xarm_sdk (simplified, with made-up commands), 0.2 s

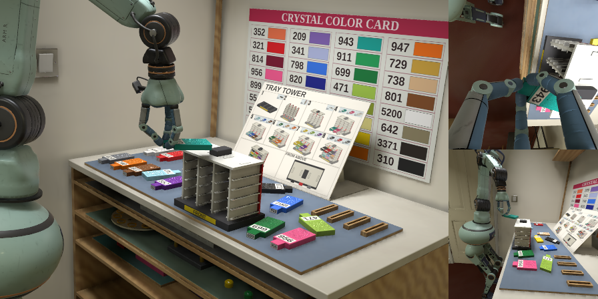R 241 -219 205, 8 1 -100, 91 -40 7, 14, tips 0 -9 142, 16 5 145, -18 6 145. Base. Camera -471 -1240 527, 64 73 -26, 76 -65 5
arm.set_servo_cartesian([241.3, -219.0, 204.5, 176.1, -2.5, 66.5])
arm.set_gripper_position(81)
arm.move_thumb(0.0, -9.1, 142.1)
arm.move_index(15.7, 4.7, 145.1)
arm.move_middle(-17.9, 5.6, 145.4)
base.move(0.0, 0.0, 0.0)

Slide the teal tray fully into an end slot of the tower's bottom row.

arm.set_servo_cartesian([218.0, -255.7, 192.9, 175.9, -2.4, 61.0])
arm.set_gripper_position(0)
arm.move_thumb(0.0, -0.1, 137.1)
arm.move_index(-10.2, -3.4, 129.1)
arm.move_middle(8.8, -3.0, 129.4)
